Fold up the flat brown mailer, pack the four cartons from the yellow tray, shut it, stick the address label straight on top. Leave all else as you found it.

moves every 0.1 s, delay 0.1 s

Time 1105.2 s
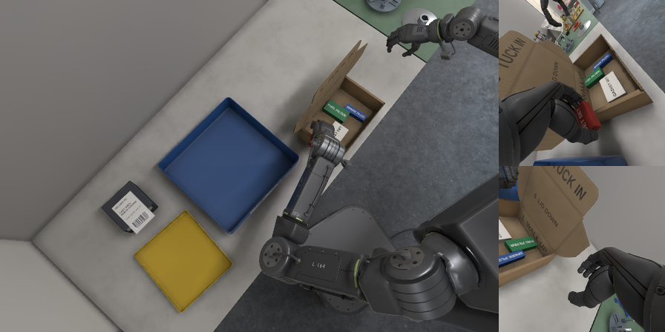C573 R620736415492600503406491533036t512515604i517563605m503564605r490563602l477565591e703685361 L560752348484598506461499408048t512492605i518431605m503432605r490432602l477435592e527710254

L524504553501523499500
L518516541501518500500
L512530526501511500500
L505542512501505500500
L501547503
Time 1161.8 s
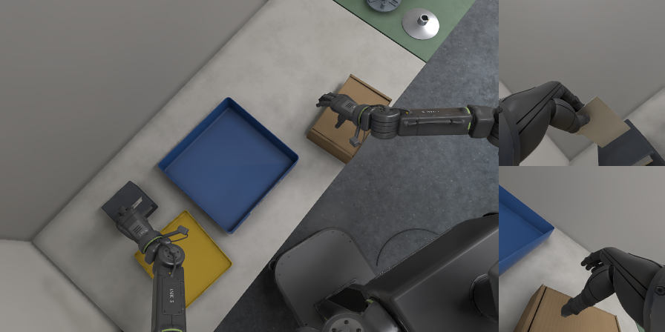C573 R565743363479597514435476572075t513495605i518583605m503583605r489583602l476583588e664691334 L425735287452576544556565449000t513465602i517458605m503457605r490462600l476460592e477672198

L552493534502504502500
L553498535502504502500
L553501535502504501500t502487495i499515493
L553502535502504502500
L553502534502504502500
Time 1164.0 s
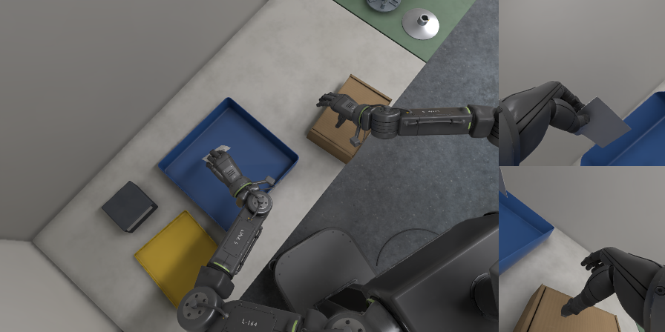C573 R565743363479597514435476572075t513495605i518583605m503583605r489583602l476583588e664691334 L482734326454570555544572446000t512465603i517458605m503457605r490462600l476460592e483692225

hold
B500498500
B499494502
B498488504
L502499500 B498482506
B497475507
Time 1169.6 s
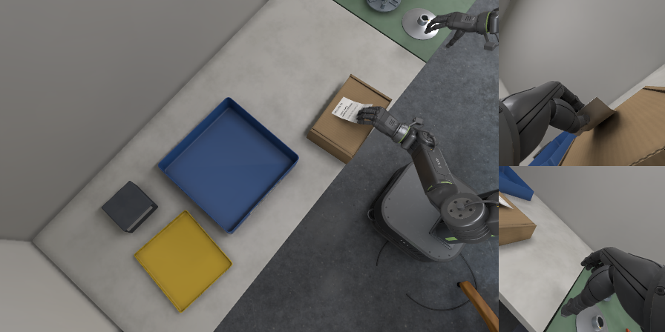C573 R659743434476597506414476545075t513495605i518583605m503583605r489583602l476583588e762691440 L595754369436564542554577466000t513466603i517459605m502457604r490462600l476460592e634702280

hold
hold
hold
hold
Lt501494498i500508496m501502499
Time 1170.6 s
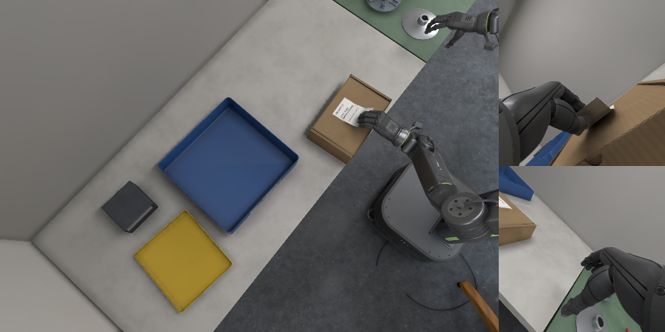C573 R659743434476597506414476545075t513495605i518583605m503583605r489583602l476583588e762691440 L597757368435562543553578467000t513467603i518457605m503456605r490461600l476459592e636704280

Lt500511501i499487501m499489500r499486501l499485501
Lt500520501i500486500m500484500r500482501l500482500
Lt500525500i500485500m501487500r500480501l501480500
Lt501521499i500488499m501490500r500487501
Lt501515499r500492501l501492499
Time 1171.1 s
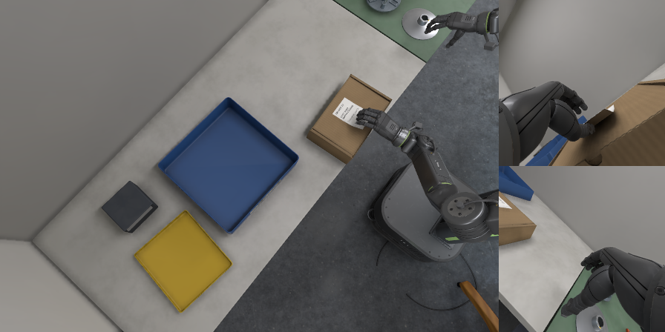C573 R659743434476597506414476545075t513495605i518583605m503583605r489583602l476583588e762691440 L597757368435562543553578467032t512486604i517442605m502440605r490442601l476440592e636704280

Li500496500
Lt500506500
Lt500504500
Lt500503500m501499500
Lt500502500
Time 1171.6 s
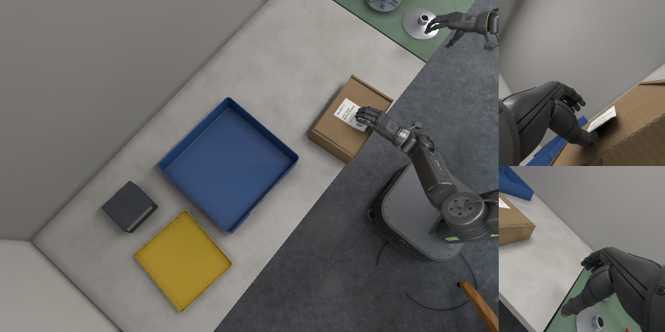C573 R659743434476597506414476545075t513495605i518583605m503583605r489583602l476583588e762691440 L597757368435562543553578467047t513494604i517434605m503435605r490434602l477432591e636704280

Lt500502500
L501500499t500501500
hold
Lt500500501
hold
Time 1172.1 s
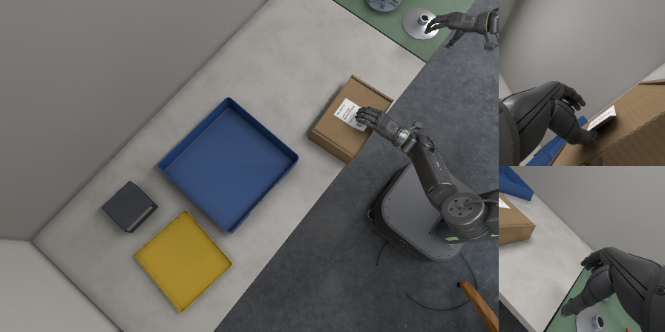C573 R659743434476597506414476545075t513495605i518583605m503583605r489583602l476583588e762691440 L597757368435562543553578467046t513493604i517434605m504434605r490434602l477432591e636704280

Lt500500501
Lt500499500
hold
hold
Lt500499500
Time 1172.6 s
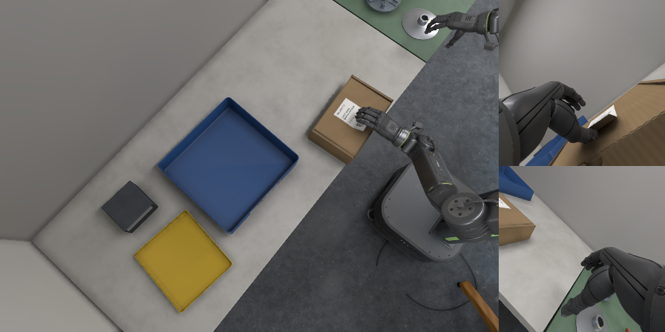C573 R659743434476597506414476545075t513495605i518583605m503583605r489583602l476583588e762691440 L597757368435562543553578467044t513491605i517434605m504434605r490434602l477432591e636704280

hold
Lt500498500
hold
hold
Lt499499500
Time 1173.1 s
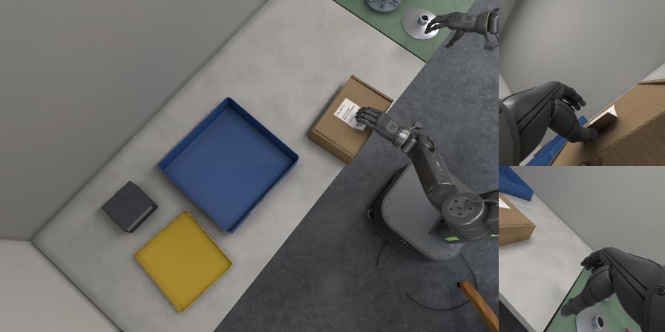C573 R659743434476597506414476545075t513495605i518583605m503583605r489583602l476583588e762691440 L597757368435562543553578467043t513490605i517434605m504434605r490434602l477432591e636704280

hold
hold
hold
L503498497
L507497495
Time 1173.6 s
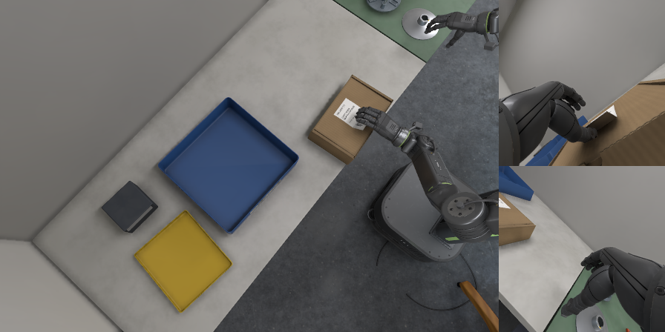C573 R659743434476597506414476545075t513495605i518583605m503583605r489583602l476583588e762691440 L597757368435562543553578467042t513489605i517434605m504434605r490434602l477432591e636704280

L512496491
L516497488
L521497485e507503483
L523497484499500498500t500499500e510504479
L520496487496501495500t500498500e509502478
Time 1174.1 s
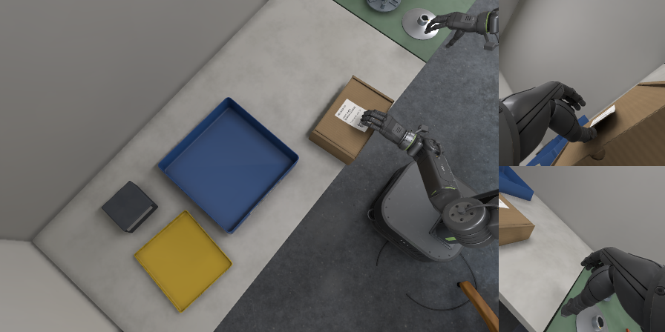C573 R659743434476597506414476545075t513495605i518583605m503583605r489583602l476583588e762691440 L602756365435562543553578467042t512489605i517434605m504434605r490434602l477432591e637704276

L512493494493502490500e503496482
L504491501490502486500
L500490506488503484500
L500490507489503485500
L500491506490503487500
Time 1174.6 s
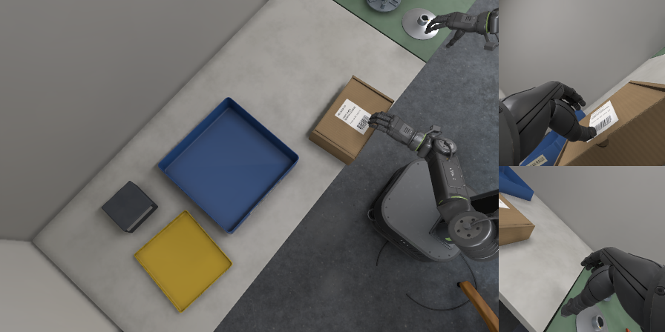C573 R659743434476597506414476545075t513495605i518583605m503583605r489583602l476583588e762691440 L607754362446575537563566458040t512487605i517434605m504434605r490434602l477432591e637702269

L501493504493502491500
hold
hold
hold
hold
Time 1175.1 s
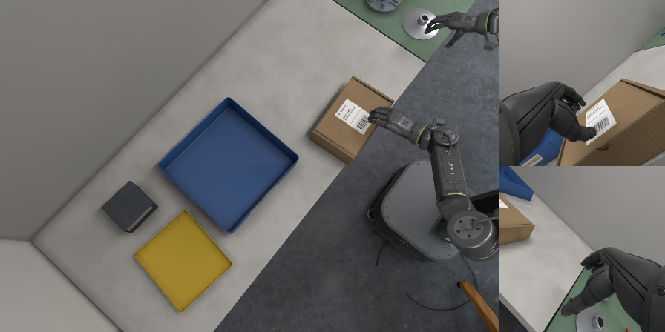C573 R659743434476597506414476545075t513495605i518583605m503583605r489583602l476583588e762691440 L607752364457585531569553451040t512487605i517434605m504434605r490434602l477432591e634698269

L498505490501500501500
L496511482502500503500
L495518477503500505500
L496523480504500505500
L497526487504500505500
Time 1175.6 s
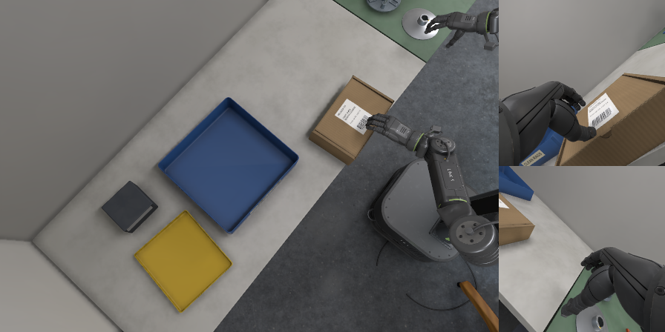C573 R659743434476597506414476545075t513495605i518583605m503583605r489583602l476583588e762691440 L605756359454582533567557452040t512487605i517434605m504434605r490434602l477432591e636698266

L496526496504500504500e507512508
L494519503502500503500
L490509507501500502500
L488502509
L486500509
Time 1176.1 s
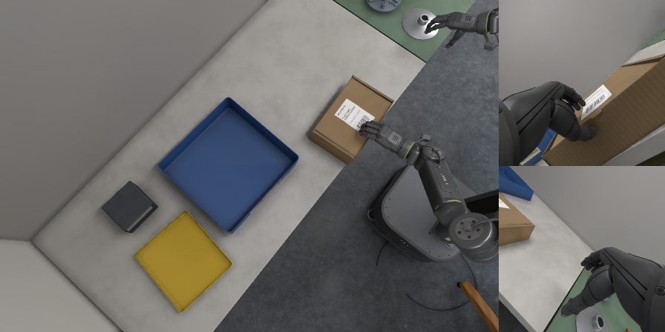C573 R659743434476597506414476545075t513495605i518583605m503583605r489583602l476583588e762691440 L602764358450579536564562454040t512487605i517434605m504434605r490434602l477432591e638702268

L486500510t501499500
L487499509
L493496504499502498500
L499492497497503496500
L501482496494503492500
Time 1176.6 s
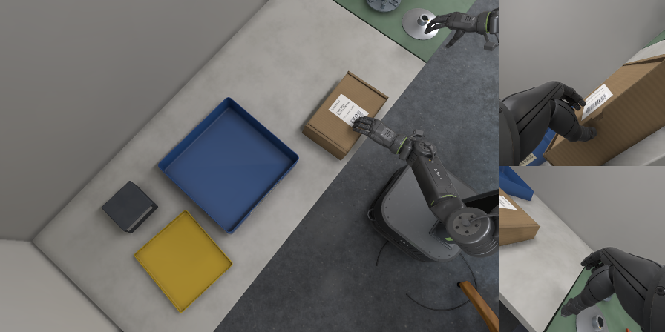C573 R659743434476597506414476545075t513495605i518583605m503583605r489583602l476583588e762691440 L597764362451580536564561453041t513488605i517434605m504434605r490434602l477432591e637702271

L500474498492502489500
L498472501491501489500
L499477502493501490500
L500485501495501494500
hold
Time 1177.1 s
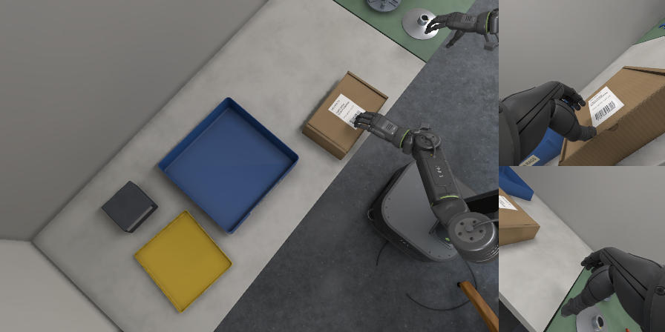C573 R659743434476597506414476545075t513495605i518583605m503583605r489583602l476583588e762691440 L597755361464589528571546446040t513487605i517434605m504434605r490434602l477432591e632694268

hold
L500499499
hold
hold
L500499508497499496500e494497511
L499499517494499492500e490495521
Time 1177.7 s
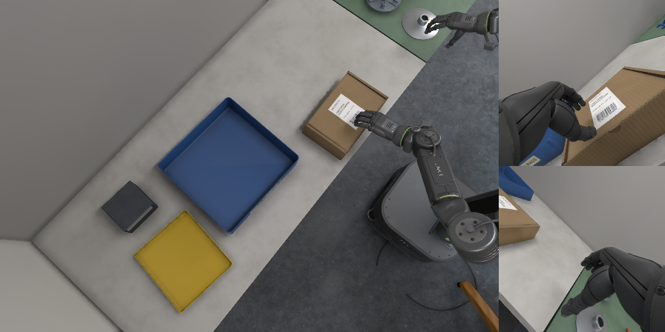C573 R659743434476597506414476545075t513495605i518583605m503583605r489583602l476583588e762691440 L597754361465590527571544445040t513487605i517434605m504434605r490434602l477432591e631692267

L498499527490499488500e486494533
L497501532488500485500e485492540
L493505529486500483500
L489509522486500482500
L489514514489500484500
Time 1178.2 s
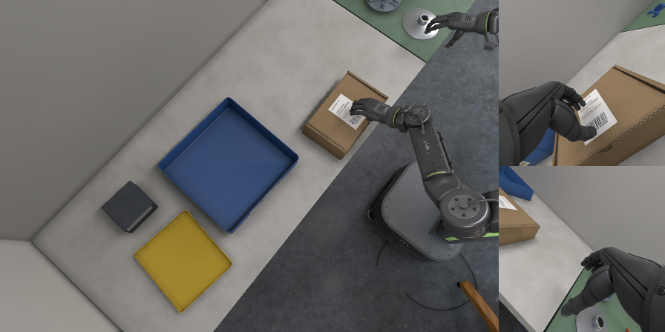C573 R659743434476597506414476545075t513495605i518583605m503583605r489583602l476583588e762691440 L596755372483598512578520441040t513487605i517434605m504434605r490434602l477432591e626690280

L491517509492500488500
L495519504
L498518501498500497500
L501513499
hold
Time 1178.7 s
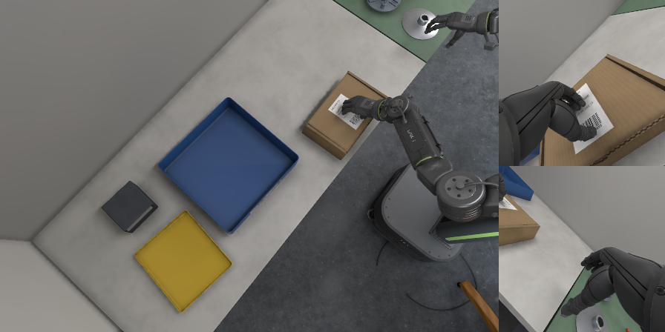C573 R659743434476597506414476545075t513495605i518583605m503583605r489583602l476583588e762691440 L593763375497600502579504439039t513487605i517435605m504434605r490434602l477432591e625689290

hold
hold
Lt501502500i501501500
hold
L500501499
L499493500t501501501
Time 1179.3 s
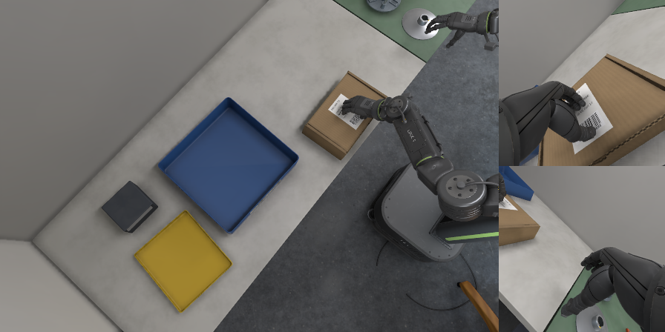C573 R659743434476597506414475545075t513495605i518583605m503583605r489583602l476583588e762691439 L593763375497600502579503439039t512486604i517435605m504434605r490434602l477432591e625690291

L493488505
L485488511
L481494515
L480500515
L485506512
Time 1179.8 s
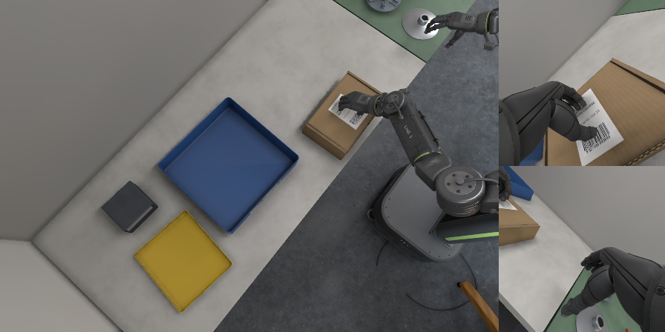C573 R659743434476597506414476545075t513495605i518583605m503583605r489583602l476583588e762691440 L589760378498600502579503439040t513487605i518435605m504434605r490434602l477432591e624688294

L491510507
L497511502
hold
Lt500498499
hold
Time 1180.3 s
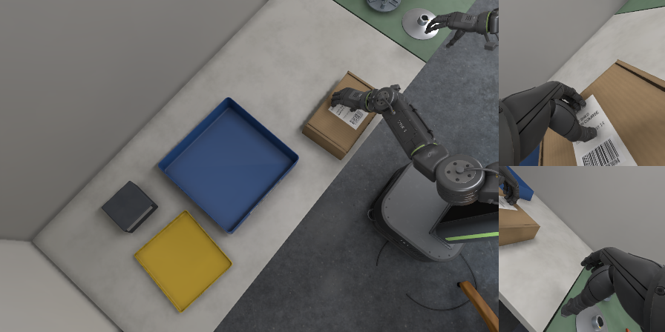C573 R659743434475597506414475545075t513495605i518583605m503583605r489583602l476583588e762691440 L585762381498600502579503439041t512488605i518435605m504434605r490434602l477432591e625689299

Lt500499500
Li499500500
L500503498t500502500i499495500m500496500r500497500l500498500
L500494498t501508500i499488500m500491500r500491500l500492500e497495499
L499484497t501516500i500480500m500486501r500486500l500488498e494490494
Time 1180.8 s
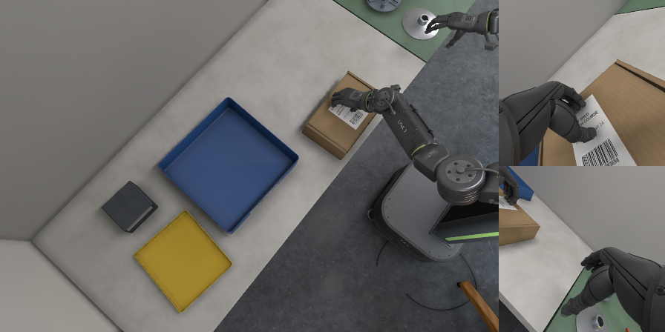C573 R659743434476597506414475545075t513495605i518583605m503583605r489583602l476583588e762691440 L585762381498600502579503439041t512488604i518435605m504434605r490433602l477432591e625689300

L497474489501500501500t500515500i500483499m500488500l500491498e491485483
L495469478502502502500t500507500i500495500l500495498
L490469461504503503500i500502500m500498500
L486471448505505503500t500499500r500499500
L482474440506505504500
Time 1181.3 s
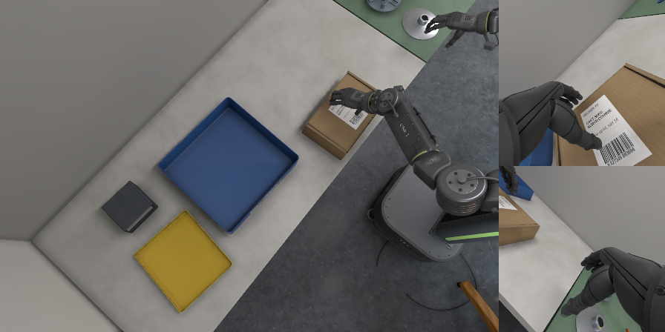C573 R659743434476597506414476545075t513495605i518583605m503583605r489583602l476583588e762691440 L582753376496600504578506438072t513503604i517417605m504419605r489420602l477419589e622684290

L481475437507506504500
L481476437507506504500
L482476439506506503500
L484478446505505503500
L487482456504503502500
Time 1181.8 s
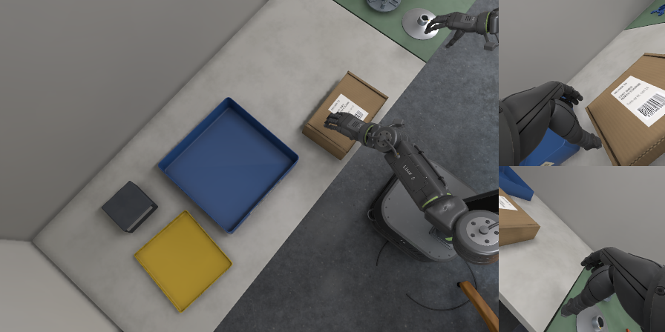C573 R659743434476597506414476545075t513495605i518583605m503583605r489583602l476583588e762691440 L574743350490599514572517433071t513502604i517419605m504419605r489419603l477418589e624674264

L492489473503502502500
L497494487
hold
hold
hold
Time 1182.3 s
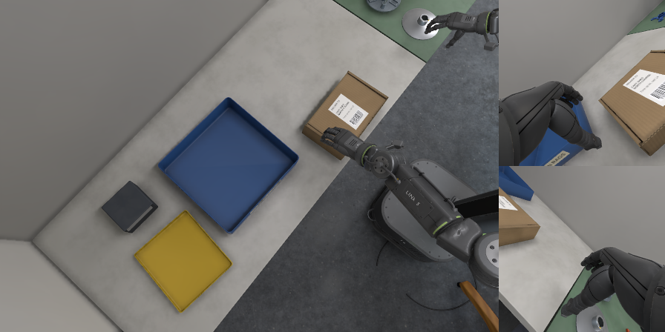C573 R659743434476597506414476545075t513495605i518583605m503583605r489583602l476583588e762691440 L570738338488598518570521431071t513502604i517419605m504419605r489419603l477418589e626669255

hold
hold
hold
L502500500
hold
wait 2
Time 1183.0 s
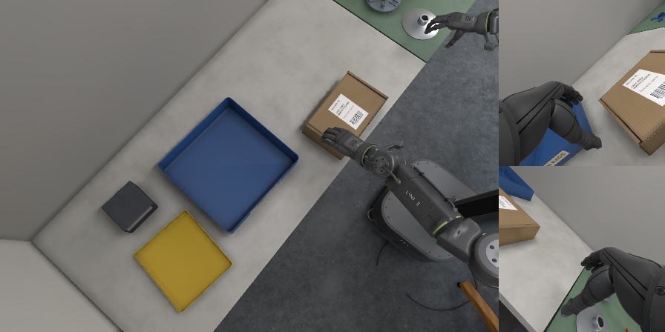C573 R659743434476597506414476545075t513495605i518583605m503583605r489583602l476583588e762691440 L571738338488598518570521431071t513502604i517419605m504419605r489419603l477418589e626669255

hold
hold
hold
hold
hold
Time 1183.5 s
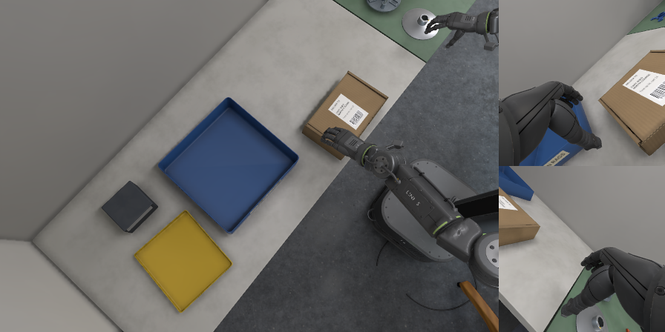C573 R659743434476597506414476545075t513495605i518583605m503583605r489583602l476583588e762691440 L571738338488598518570521431071t513502604i517419605m504419605r489419603l477418589e626669255

hold
hold
hold
hold
hold
